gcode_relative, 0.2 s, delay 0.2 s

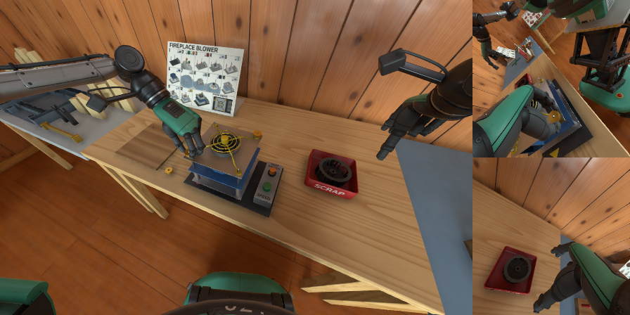R 438 -322 228, 0 0 -100, 82 -57 0, 96, tips 15 -12 123, 23 106 124, 6 106 126, -10 40 66, -22 39 60. L 431 161 167, 1 -1 -100, 40 92 0, 23, tips 15 -26 125, 24 -62 126, 7 -65 126, -10 -43 56, -22 -42 51. Base. Head 4 41. Camera 143 6 481, 65 5 -75, 7 -100 -1

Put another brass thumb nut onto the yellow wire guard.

T2 G91 G1 X0.9 Y0.4 Z21.1 A0.0 B0.0 C2.4 S42.0
T2 M100 (thumb) 0.5 0.3 0.0
T2 M100 (index) 0.0 -2.8 0.0
T2 M100 (middle) 0.0 -2.0 0.0
T2 M100 (ring) 0.1 1.1 4.6
T2 M100 (little) 0.9 1.0 3.9
